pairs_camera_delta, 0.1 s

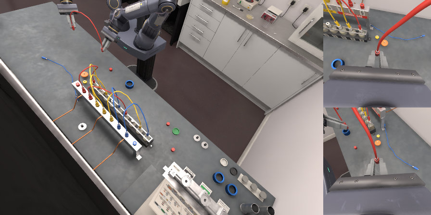R -576 -529 1065, 14 95 28, -92 23 -33, 12. L -373 -379 1053, -57 79 24, -77 -61 20, 11. Base. Camera 956, 18 -52 -84

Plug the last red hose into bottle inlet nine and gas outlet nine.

R: position x=+3 y=+2 z=-1 rotation rx=+0.1 ry=-0.2 rz=+0.1 grip=-12 | L: position x=+2 y=+2 z=+0 rotation rx=+0.1 ry=-0.1 rz=+0.1 grip=-11 | base forward=+0 left=+40 turn_left=-0.1
